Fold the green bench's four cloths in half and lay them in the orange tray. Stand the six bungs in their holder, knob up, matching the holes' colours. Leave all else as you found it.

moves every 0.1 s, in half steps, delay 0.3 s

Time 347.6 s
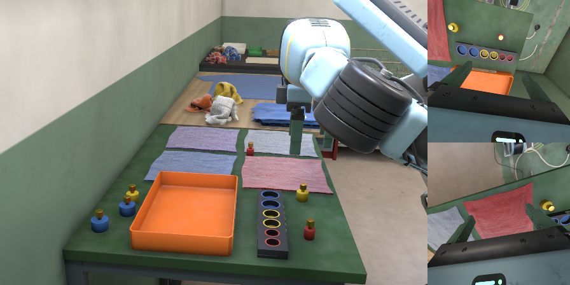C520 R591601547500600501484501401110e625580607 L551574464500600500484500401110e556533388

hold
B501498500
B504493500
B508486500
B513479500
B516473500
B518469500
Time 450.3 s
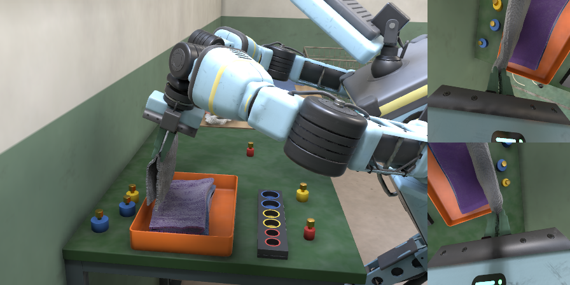C520 R484583513466594496406466509004e555547569 L478582459466594510593535491004e548547397

hold
hold
hold
hold
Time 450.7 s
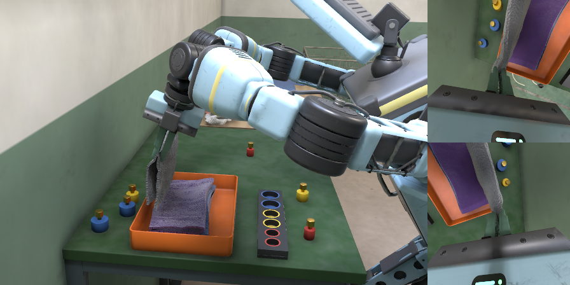C520 R484583514466594496406466509004e555547570 L478582460466594509593535491004e548547397

hold
hold
hold
hold
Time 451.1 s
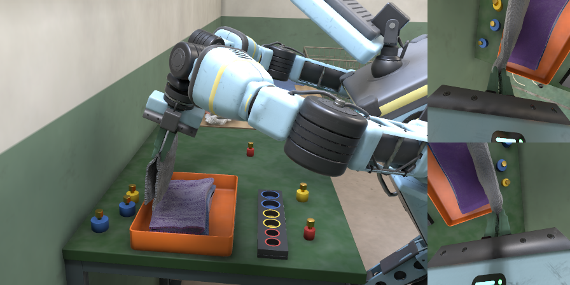C520 R484583514466594496406466509004e555547570 L478582459466594510593535491004e548547397

hold
hold
hold
hold
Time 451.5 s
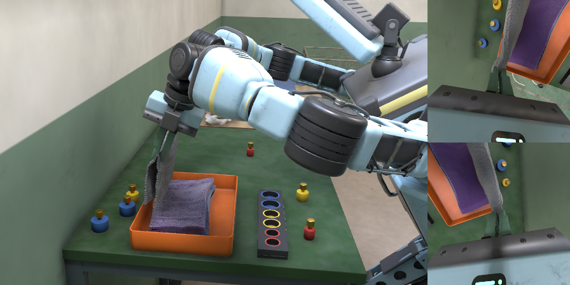C520 R484583513466594496406466509004e555547570 L478582459466594510593535491004e548547397

hold
hold
hold
hold
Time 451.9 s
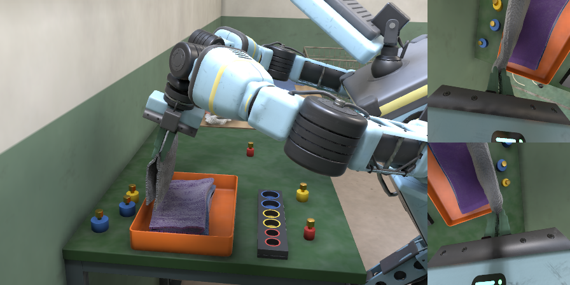C520 R484583513466594496406466509004e555547570 L478582459466594510593535491004e548547397

hold
hold
hold
hold
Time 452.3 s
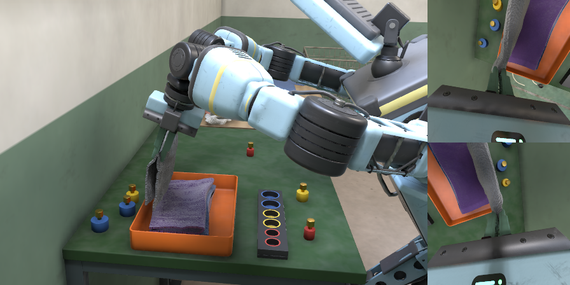C520 R484583513466594496406466509004e555547570 L478582459466594510593535491004e548547397

R497506500 L497506500
R494512499 L493514498
R490520500500500503500 L491522495500500503500
R487524500 L488526494
R488526502501500504500 L488528497501500504500
R488526502 L489528499
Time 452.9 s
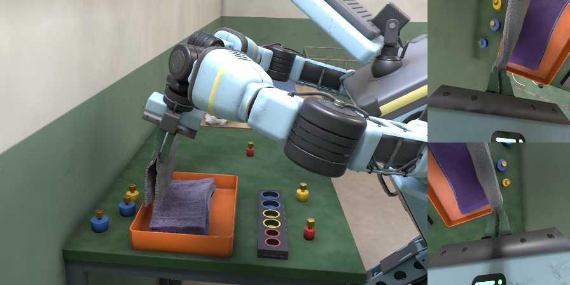C520 R483584513466594496406466509004e555548569 L478584459466594510593535491004e547547397

R491526502501500504500 L492528499501500504500
R496528501 L494528499
R503524500500500503500 L504524499500500503500
R513522500500500503500 L514522499500498503500
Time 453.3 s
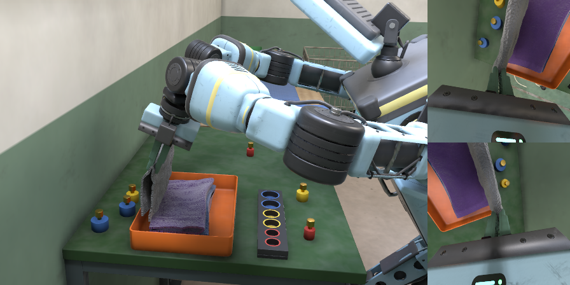C520 R481589514464593496407464508004e554551570 L475589459464593510593537491005e547550396

R520520499501500504500 L519520498501498504500
R522520498501500504500 L520520497501500504500
R522520498 L522520498
R520520499501500504500e501500520 L522520498500500503500
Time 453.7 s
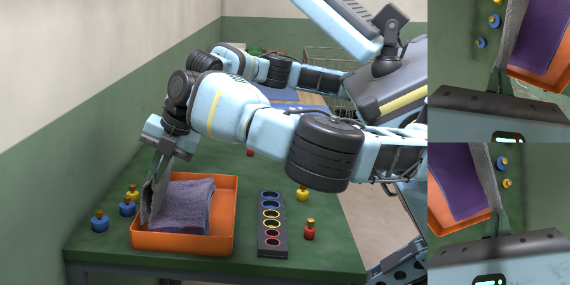C520 R481595513462592496408462508004e554554572 L476595459462592510592538492005e548553395

R520520499 L522520498499500506500
R523520500501500504500 L522522495499500506500
R522520498501500504500 L520522497501500504500
R522520498501500504500 L520520497501500504500
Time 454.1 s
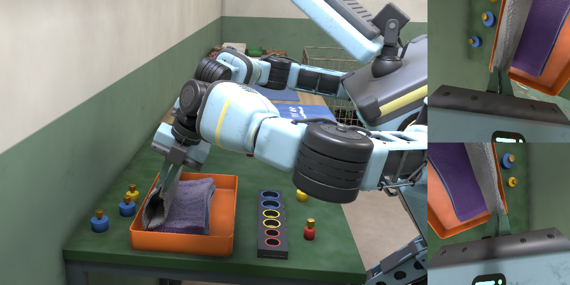C520 R486599513459591496409460508004e554556576 L481599458460591510591541492004e550555391

R522520498500500503500 L522518498
R522520498501500504500 L522520498498500504500
R520520499501500504500 L522520498499500506500
R520520499501500504500 L522520498e513502484
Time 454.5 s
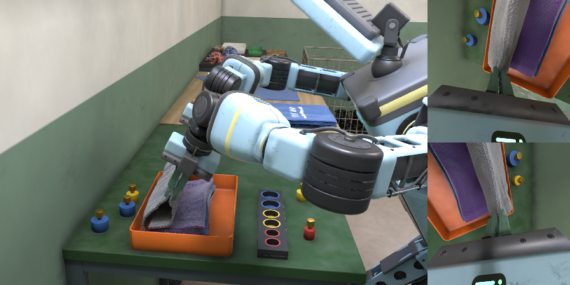C520 R491603513457590497410457508004e554557580 L485604458457590511589544492004e552557387

R523520500501500504500 L520520497501500504500
R523520500499500506500 L522520498501500504500
R522522498 L522522498501500504500
R522520498501500504500 L520520497499498506500
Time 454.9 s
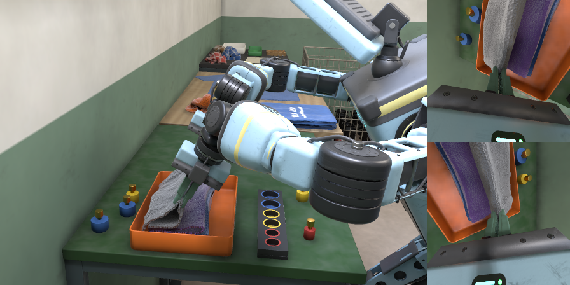C520 R495608512454589497411454508004e555559583 L490608457454588511588546492004e555558384

R522520498e499528506 L520520497
R522520498501500504500e500554510 L522520498500500503500
R520520499501502504500e501566507 L522520498501500504500
R520518499501502504500e502564503 L520520497501500504500
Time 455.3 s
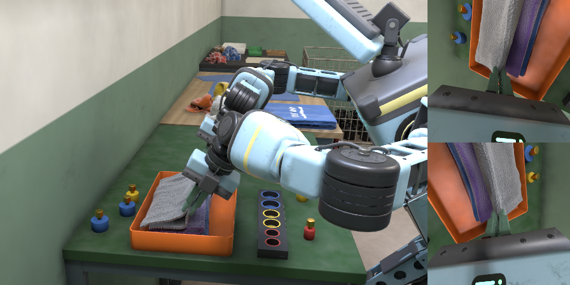C520 R500612512451587497413452508004e555561585 L495612457451587511587550492004e557560382

R520518499501500504500e504556502 L519518498501500504500
R516516500501500504500e505542503 L516514498
R511512501e504534499 L513512497500500503500
R507508499500500503500 L509508498
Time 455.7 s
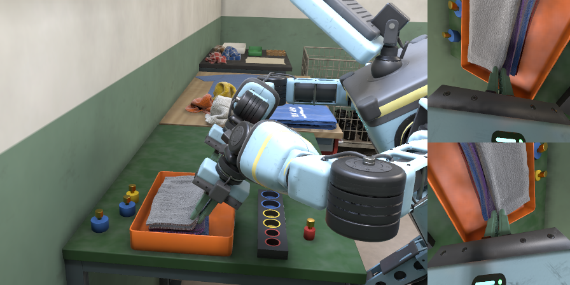C520 R505616511449586497414449508004e555573586 L499617456449585511585552492004e559563379

R504506499 L504506499498500501500
hold
R501500502
hold
